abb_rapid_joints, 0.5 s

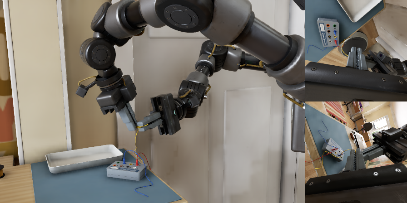R joints 104 -15 -122 87 18 -25 -148, 487 338 113, 27 95 -15, 21 9 97, 4. L joints -49 139 44 85 -70 57 132, 515 348 115, -20 -39 -90, 6 -92 38, 4. Torso joints 453. Camera 147 992 297, 42 -89 -16, -90 -43 -2
T_ROB_R: MoveAbsJ [103.9,-15.5,-121.8,86.7,17.7,-25.2,-148.4], vmax, fine, tool0;
T_ROB_R: g_MoveTo 3.6;
T_ROB_L: MoveAbsJ [-48.7,139.3,44.4,85.4,-70.0,56.6,131.8], vmax, fine, tool0;
T_ROB_L: g_MoveTo 4.0;
Set_torso [452.7];

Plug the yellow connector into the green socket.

T_ROB_R: g_MoveTo 0.0;
T_ROB_L: MoveAbsJ [-48.8,139.4,44.5,85.3,-70.0,56.6,131.9], vmax, fine, tool0;
T_ROB_L: g_MoveTo 18.0;
